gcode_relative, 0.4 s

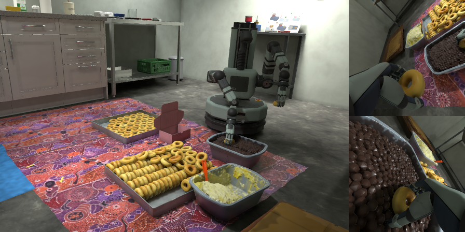R 586 -32 102, 0 -1 -100, 100 -7 0, 76, tips 13 -5 105, 18 84 106, 3 84 105, -11 84 103. L 504 256 376, 0 0 -100, -100 9 0, 60, tips 12 -3 104, 18 -76 105, 3 -76 105, -11 -70 102. Base. Camera 2334 -89 834, -93 -18 -31, -20 98 4

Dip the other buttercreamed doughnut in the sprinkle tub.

T1 G91 G1 X0.0 Y0.2 Z1.1 A0.0 B0.0 C0.0 S76.5
T2 G91 G1 X0.0 Y0.0 Z0.0 A0.0 B0.0 C0.0 S57.2
